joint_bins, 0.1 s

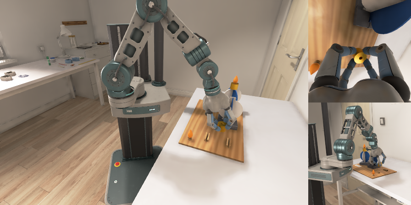R joints 13 -93 23 120 3 15 51, 311 385 83, 11 35 -93, 87 42 26, 33, tips 0 -26 157, 26 0 157, 0 27 157, -27 0 157. Torso joints 575. Base. Camera 846 27 503, -88 10 -47, 12 99 -1

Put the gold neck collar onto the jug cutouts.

122 131 122 120 129 142 130 30 128 128 128 128 128 128 128 128 128 128 128 128 128 128 128 128
